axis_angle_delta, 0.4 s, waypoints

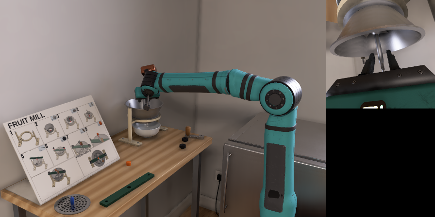R 651 -425 187, 31 -75 -58, 92 38 0, 34. Camera 319 1207 689, 14 -94 -31, -99 -15 1

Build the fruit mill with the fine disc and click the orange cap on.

position: -2.0 5.9 2.8; rotation: 0.35 0.12 -0.93 5.0
